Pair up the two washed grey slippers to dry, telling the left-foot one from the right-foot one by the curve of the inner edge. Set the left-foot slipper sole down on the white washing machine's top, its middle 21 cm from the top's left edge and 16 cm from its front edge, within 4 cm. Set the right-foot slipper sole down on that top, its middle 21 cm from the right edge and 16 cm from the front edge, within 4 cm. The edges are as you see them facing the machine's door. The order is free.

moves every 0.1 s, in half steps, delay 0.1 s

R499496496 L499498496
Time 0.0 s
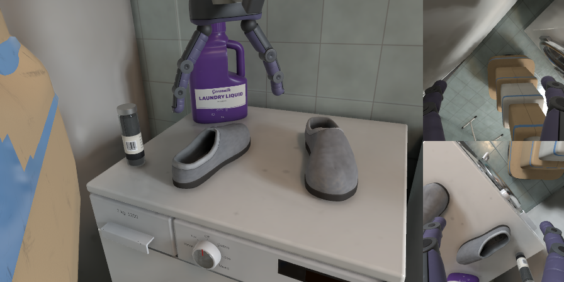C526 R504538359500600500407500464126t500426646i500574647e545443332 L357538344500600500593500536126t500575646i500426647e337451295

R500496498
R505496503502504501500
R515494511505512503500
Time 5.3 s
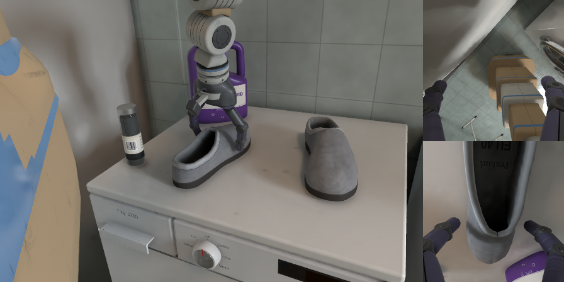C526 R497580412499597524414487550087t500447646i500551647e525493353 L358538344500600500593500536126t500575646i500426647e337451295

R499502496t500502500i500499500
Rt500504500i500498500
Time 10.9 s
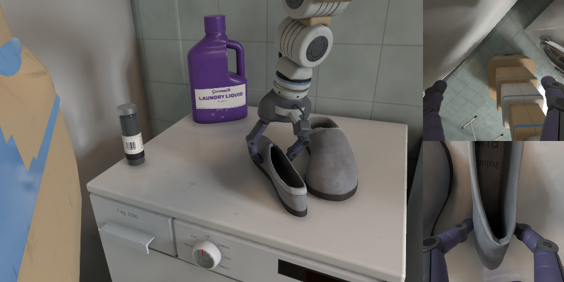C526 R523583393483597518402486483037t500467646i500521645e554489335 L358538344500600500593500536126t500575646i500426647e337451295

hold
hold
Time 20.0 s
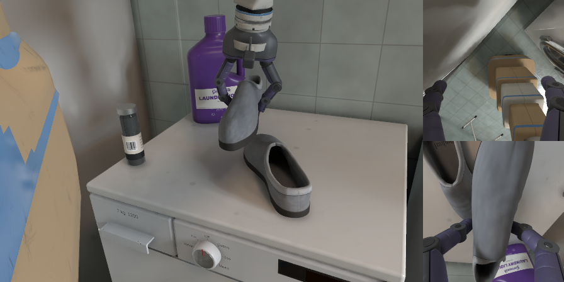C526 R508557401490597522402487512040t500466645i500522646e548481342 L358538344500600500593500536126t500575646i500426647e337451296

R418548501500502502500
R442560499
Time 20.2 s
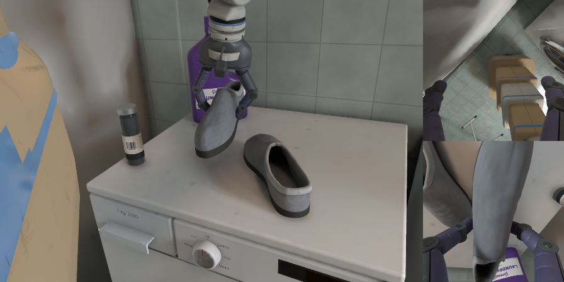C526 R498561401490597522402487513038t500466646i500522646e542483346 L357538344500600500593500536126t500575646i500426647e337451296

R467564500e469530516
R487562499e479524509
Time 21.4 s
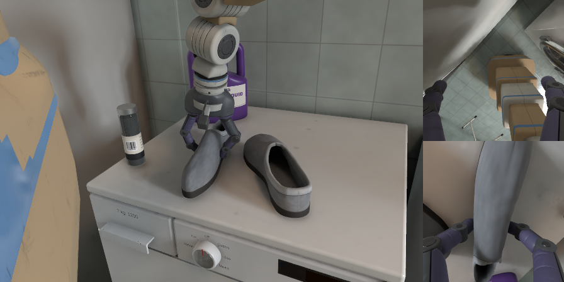C526 R492581402489597523402486513034t500468646i500518645e534492350 L358538344500600500593500536126t500575646i500426647e337451296

hold
Rt500517496i500482494
Rt500510498i500489497
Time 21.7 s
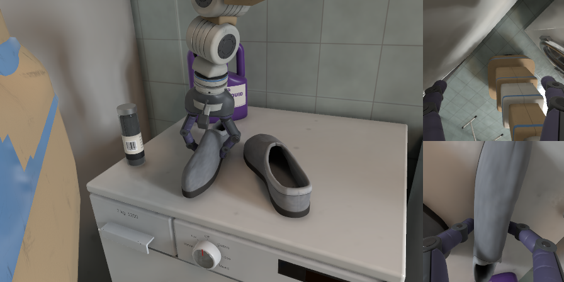C526 R492581402489597522402485513034t500468646i500518645e534492350 L358538344500600500593500536126t500575646i500426647e337451296

Rt500502500i500498500
Rt500498500i500501500
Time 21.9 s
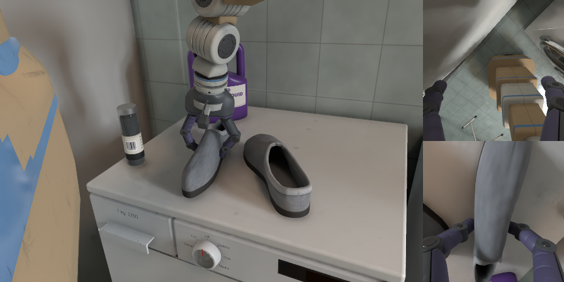C526 R492581402489597522402485513034t500468646i500519645e534492350 L358538344500600500593500536126t500575646i500426647e337451295

Rt500496500i500503500
Rt500492499i500512500
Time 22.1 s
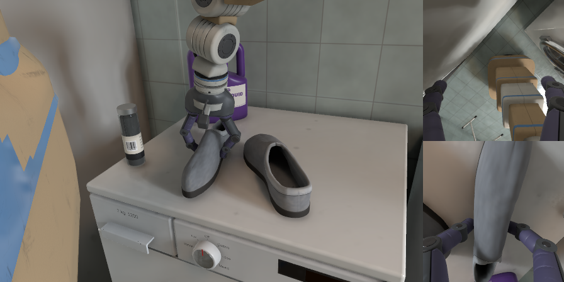C526 R492581402489597522402485513036t500466646i500519645e534492350 L358538344500600500593500536126t500575646i500426647e337451295

Rt500479499i500530500
Rt500476500i500533501
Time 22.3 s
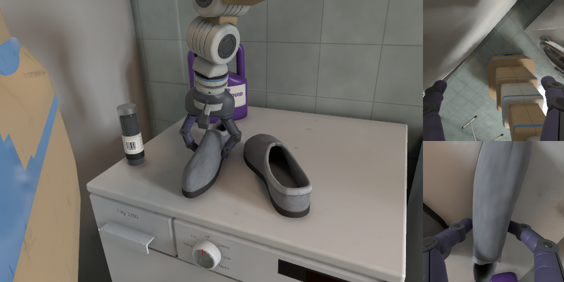C526 R492581402489597522402486513042t500463646i500522645e534492350 L358538344500600500593500536126t500575646i500426647e337451295

Rt500486501i500524501
Rt500498500i500511500
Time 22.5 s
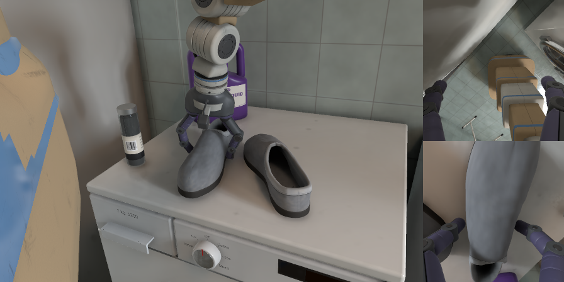C526 R492581402489597522402486513078t500448646i500542646e534492350 L358538344500600500593500536126t500575646i500426647e337451295

Rt500504500
hold
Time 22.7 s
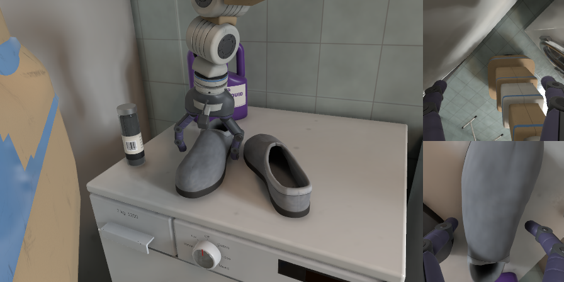C526 R492581402489597522402486513092t500444646i500553647e534492350 L358538344500600500593500536126t500575646i500426647e337451295

hold
R499494496
R499484496
R499468494500500498500
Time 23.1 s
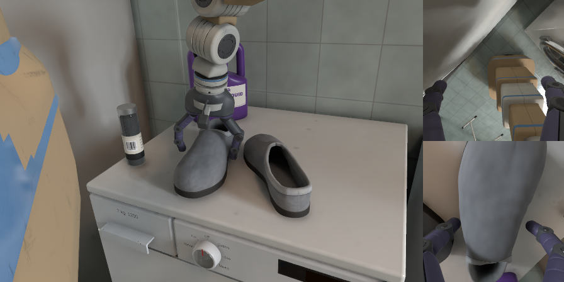C526 R492581402489597522402486513090t500446646i500553646e534492350 L358538344500600500593500536126t500575646i500426647e337451295

R500446492
R500430484
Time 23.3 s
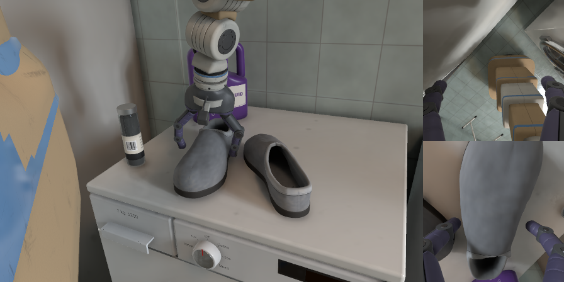C526 R492579402489597522402486513090t500446646i500553646e535491350 L358538344500600500593500536126t500575646i500426647e337451295

R500422467
R502420456
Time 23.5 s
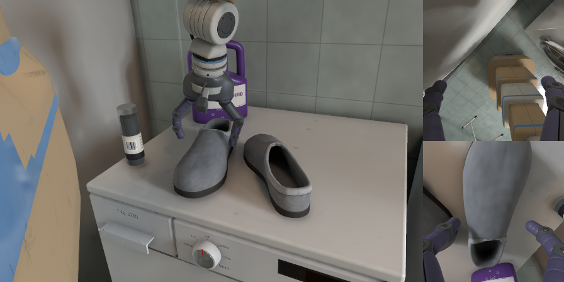C526 R492572400490597522402486513090t500446646i500553646e536488349 L358538344500600500593500536126t500575646i500426647e337451295

R502422456e519462492
R500424465e511454495
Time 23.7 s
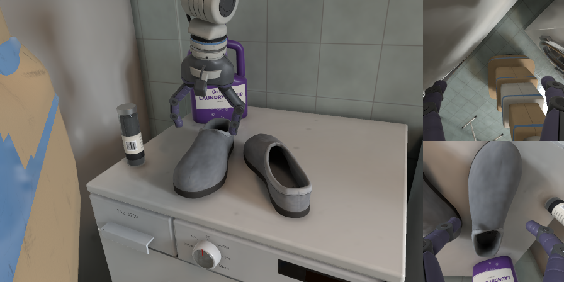C526 R492563396489597523402486513090t500446646i500553646e540485347 L358538344500600500593500536126t500575646i500426647e337451295

R499432480e504454499
R498444490e496462501
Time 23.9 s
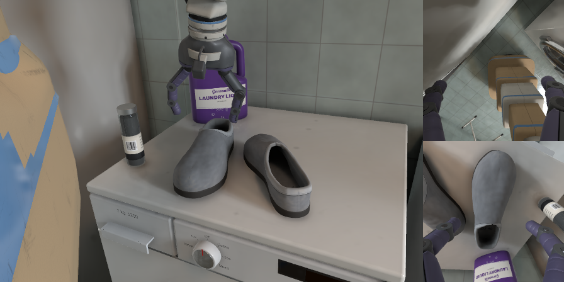C526 R492555392489597523402486513090t500446646i500553646e542480346 L358538343500600500593500536126t500575646i500426647e337451296

R499462496e495476503
R499478496e495488503
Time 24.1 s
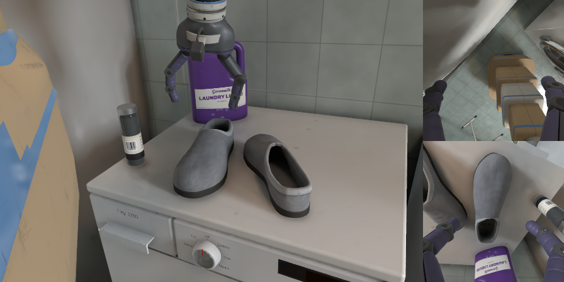C526 R493549392489597523402486513090t500446646i500553646e542475346 L358538344500600500593500536126t500575646i500426647e337451296

Re493492504
hold
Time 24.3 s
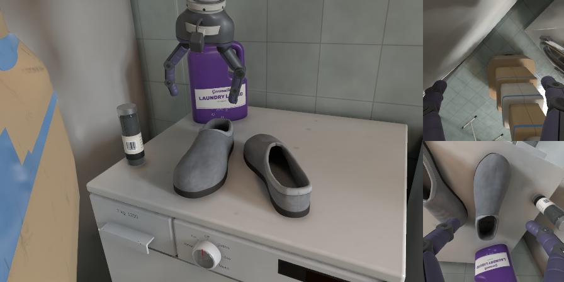C526 R493547392489597522402486513090t500446646i500553646e542474346 L358538344500600500593500536126t500575646i500426647e337451296

hold
R498496499
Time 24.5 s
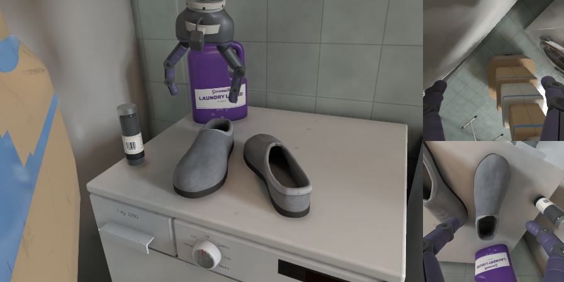C526 R493547391490597522402486513090t500446646i500553646e542474346 L358538344500600500593500536126t500575646i500426647e337451296

hold
hold
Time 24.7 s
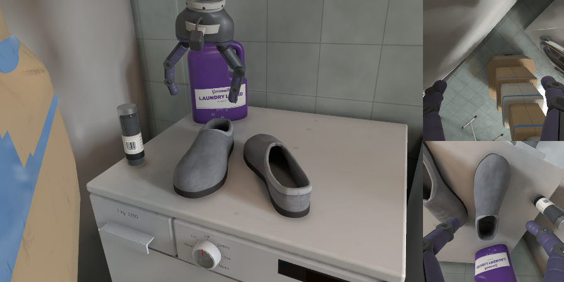C526 R493547392490597522402486513090t500446646i500553646e542473346 L358538344500600500593500536126t500575646i500426647e337451296

hold
hold
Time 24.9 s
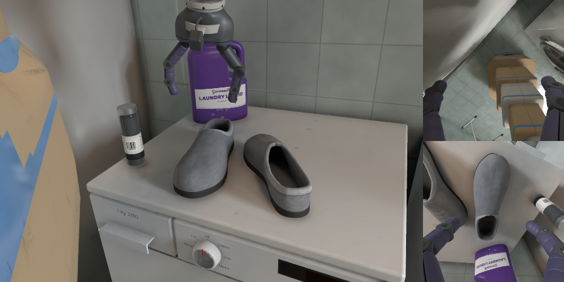C526 R492547392490597522402486513090t500446646i500553646e542473346 L358538344500600500593500536126t500575646i500426647e337451296

hold
hold
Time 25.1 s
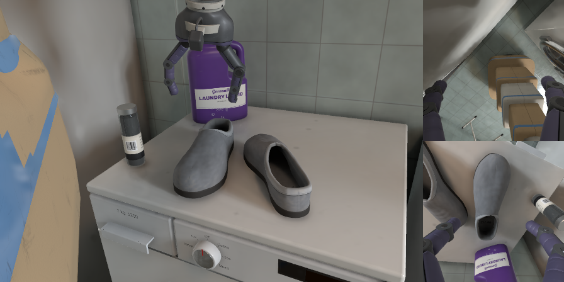C526 R492547392490597522402486513090t500446646i500553646e542473346 L358538344500600500593500536126t500575646i500426647e337451295

hold
hold
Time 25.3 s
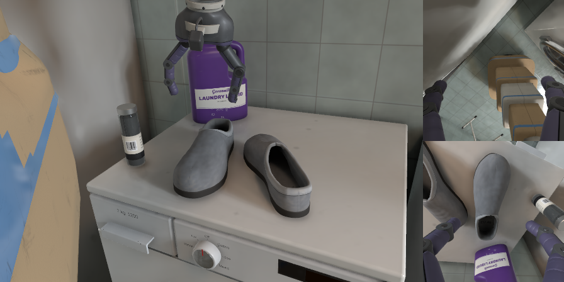C526 R492547392490597522402486513090t500446646i500553646e542473346 L358538344500600500593500536126t500575646i500426647e337451295

done
